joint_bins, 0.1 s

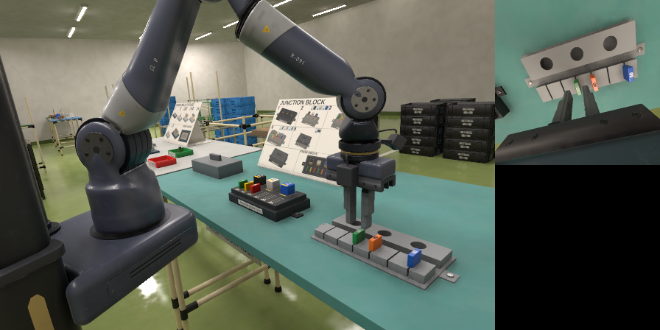R joints 69 43 86 0 51 -46, 227 -439 917, 0 0 -100, -40 -92 0, 21. Torso joints 535. Base. Camera -303 -529 1173, 83 50 -25, 50 -86 -9

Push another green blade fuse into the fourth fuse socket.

128 128 128 128 128 128 50 128 128 128 128
